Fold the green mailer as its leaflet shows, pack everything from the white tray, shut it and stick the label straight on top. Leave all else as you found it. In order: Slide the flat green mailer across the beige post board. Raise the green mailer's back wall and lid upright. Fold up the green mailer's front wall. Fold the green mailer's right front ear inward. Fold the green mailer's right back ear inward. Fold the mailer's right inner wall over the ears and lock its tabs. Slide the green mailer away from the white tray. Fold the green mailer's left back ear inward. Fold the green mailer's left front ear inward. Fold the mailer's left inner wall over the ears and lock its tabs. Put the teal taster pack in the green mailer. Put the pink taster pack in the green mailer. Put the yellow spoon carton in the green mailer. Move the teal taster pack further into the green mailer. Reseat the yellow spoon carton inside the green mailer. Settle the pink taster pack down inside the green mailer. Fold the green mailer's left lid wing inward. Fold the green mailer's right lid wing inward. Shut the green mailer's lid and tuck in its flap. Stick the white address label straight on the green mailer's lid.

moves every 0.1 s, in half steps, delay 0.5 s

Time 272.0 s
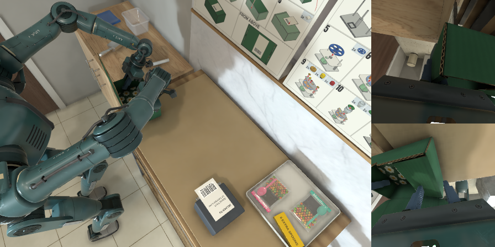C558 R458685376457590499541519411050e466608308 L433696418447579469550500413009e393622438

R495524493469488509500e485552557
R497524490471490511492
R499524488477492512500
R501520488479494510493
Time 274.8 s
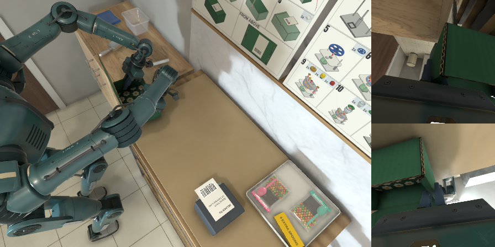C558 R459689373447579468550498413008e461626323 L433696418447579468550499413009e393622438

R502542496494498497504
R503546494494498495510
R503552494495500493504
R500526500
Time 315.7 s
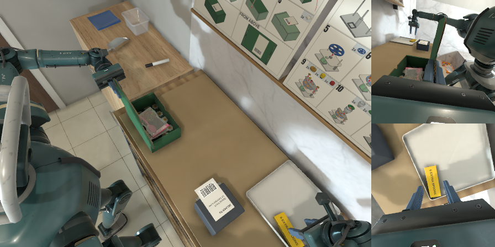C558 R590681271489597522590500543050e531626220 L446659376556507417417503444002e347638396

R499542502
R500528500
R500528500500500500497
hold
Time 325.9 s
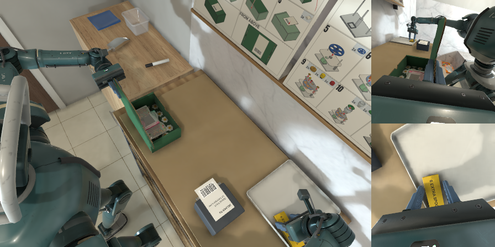C558 R587697277490597522591500541049e532632222 L446659376556507417417503444002e347638396

R500500500500500500497
hold
R500500500500500500497
hold
R500500500500500500497
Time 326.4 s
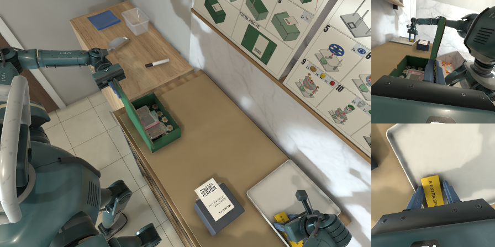C558 R587700277490597522591500541049e532633222 L446659376556507417417503444002e347638396

hold
R500500500500500500497
hold
hold
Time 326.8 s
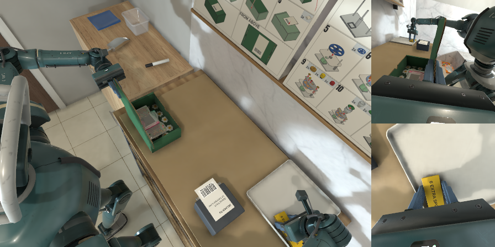C558 R587700277490597522591500541043e532633222 L446659376556507417417503444002e347638396

hold
R500486500
R500470500
R498444501e496470493
R495426505
R487418511
R481424515
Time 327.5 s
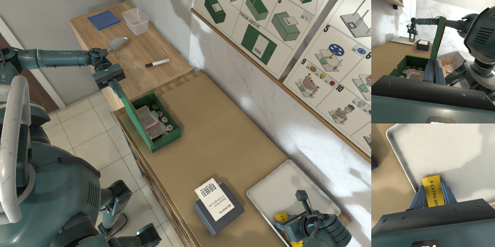C558 R587700277490597522591500541039e532633222 L446659376556507417417503444002e347638396

R487452511
hold
hold
hold
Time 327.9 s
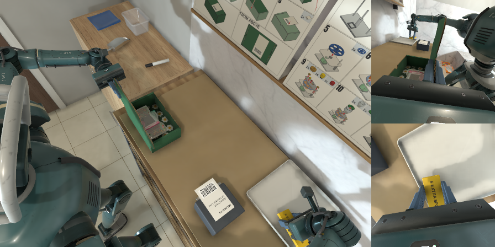C558 R586689277490597522591500541039e531628221 L446659376556507417417503444002e347638396

R499500502
hold
hold
R480496517
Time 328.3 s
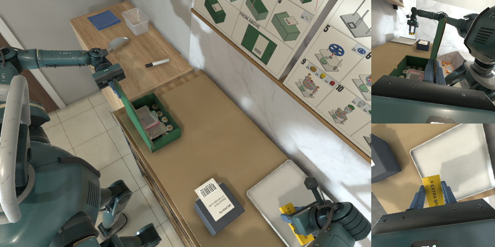C558 R584678279490597522591500541039e531624220 L446659376556507417417503444002e347638396

R448490545500498500500
R426486564500496500500
R422486569499496502500
R423488567499496502500e502484515
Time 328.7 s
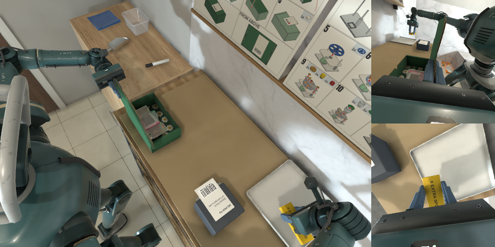C558 R584678279490597522591500541039e531624220 L446659376556507417417503444002e347638396

R422490569499496502500e502482521
R420492569499496502500
R420496569499496502500
R422498569499496502500
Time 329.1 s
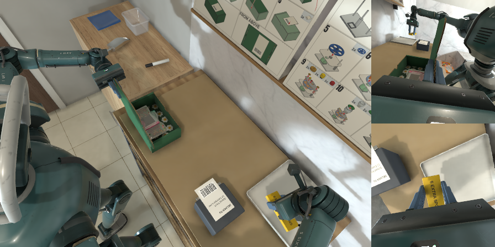C558 R572676289489597522590500543039e531623219 L446659376556507417417503444002e347638396

R422500569499496502500
R420498569499496502500e503486549
R420498569500496500500e501484554
R420498569500496500500e499486556
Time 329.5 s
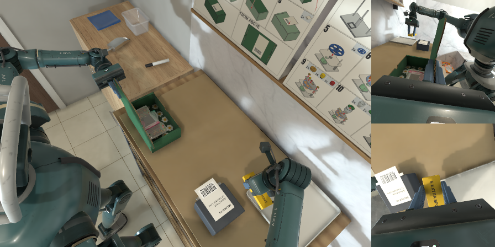C558 R555675304488597521589502545039e531620223 L446659376556507417417503444002e347638396

R422498569501496502500e496490563
R422498569501496502500e493490567
R422498569499496502500
R420498569499496502500
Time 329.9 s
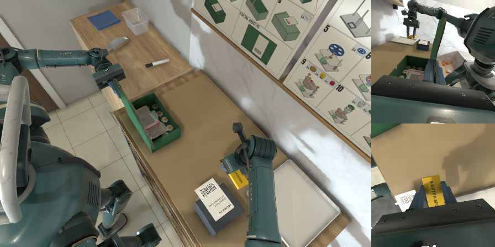C558 R538674319486597520588503548039e532618233 L446659376556507417417503444002e347638396

R420498569499496502500
R420498569
R420498569500496500500
R422498569502496501500
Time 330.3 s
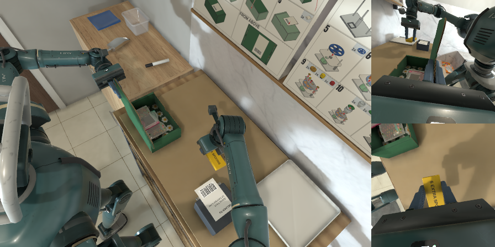C558 R521674334485597519586503550039e531616246 L446659376556507417417503444002e347638396

R422498569501496502500e462496576
R423500567499496502500e453492576
R421502567e449500575
R421508567500498500500e446510574
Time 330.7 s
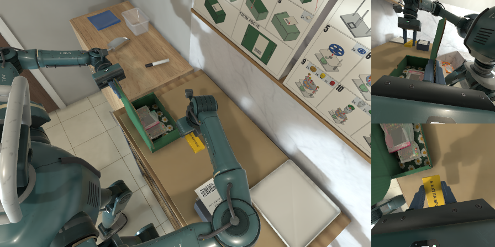C558 R504674349484597518585504552039e527614263 L446659376556507417417503444002e347638396

R421512565e440510570
R421516567
R421518565
R441514548
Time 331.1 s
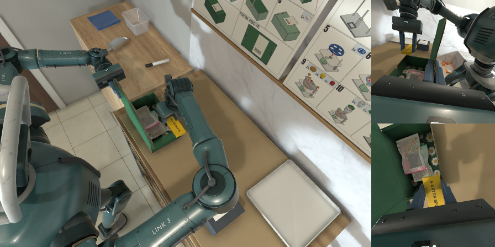C558 R487674363483597517583505555039e519613280 L446659376556507417417503444002e347638396

R473506521
hold
hold
hold
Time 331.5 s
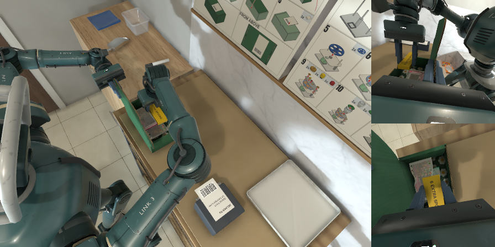C558 R469676378482597517583506555039e505616296 L446659376556507417417503444002e347638396

hold
hold
R494528500
R487554501
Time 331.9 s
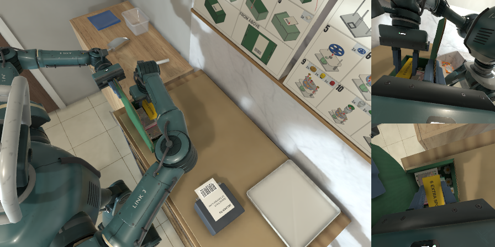C558 R464678382482597517583505555039e498618302 L446659376556507417417503444002e347638396

R486558498
R490546499502500499500
R496536499
R498526499
R500514500
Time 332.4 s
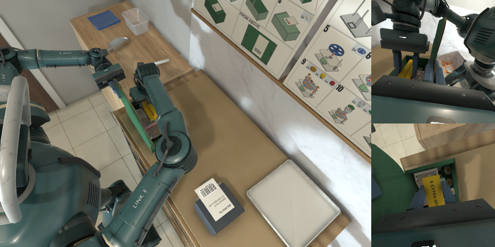C558 R463682382482597517583505556039e498619302 L446659376556507417417503444002e347638396

hold
hold
hold
hold
